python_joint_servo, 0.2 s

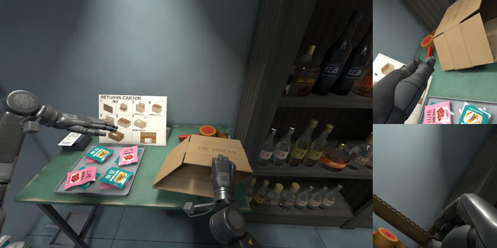R joints 4 13 -32 118 -58 -48 61, 498 -125 966, 82 -10 -56, 56 -7 83, 0, tips 15 39 123, 21 52 124, 3 52 124, -12 50 120, -28 51 109. L joints 55 39 -13 73 73 -97 -46, 548 344 1038, 3 -4 -100, -55 83 -5, 30, tips 56 -104 74, 27 -144 96, 4 -153 102, -18 -145 97, -40 -122 85. Torso joints 331. Base. Head -2 34. Camera 88 -1 1440, 82 -3 -57, -3 -100 0
right.servo_j([0.070, 0.223, -0.563, 2.056, -1.015, -0.835, 1.066])
right.gripper.move(0.000)
right.move_thumb(0.015, 0.039, 0.123)
right.move_index(0.021, 0.052, 0.124)
right.move_middle(0.003, 0.052, 0.124)
right.move_ring(-0.012, 0.050, 0.120)
right.move_little(-0.028, 0.051, 0.109)
left.servo_j([0.967, 0.683, -0.227, 1.266, 1.281, -1.701, -0.807])
left.gripper.move(0.030)
left.move_thumb(0.056, -0.104, 0.074)
left.move_index(0.027, -0.144, 0.096)
left.move_middle(0.004, -0.153, 0.102)
left.move_ring(-0.018, -0.145, 0.097)
left.move_little(-0.040, -0.122, 0.085)
torso.move(0.331)
base.move(0.000, 0.000, 0.000)
head.move(-0.031, 0.590)

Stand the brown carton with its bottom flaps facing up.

right.servo_j([0.233, 0.213, -0.597, 2.108, -0.706, -1.045, 0.826])
right.move_thumb(0.020, 0.076, 0.101)
right.move_index(0.019, 0.032, 0.113)
right.move_middle(0.005, 0.043, 0.119)
right.move_ring(-0.011, 0.046, 0.119)
left.servo_j([0.968, 0.683, -0.227, 1.265, 1.281, -1.702, -0.807])
left.move_index(0.027, -0.144, 0.097)
left.move_ring(-0.018, -0.144, 0.097)
left.move_little(-0.040, -0.123, 0.085)
head.move(-0.032, 0.590)
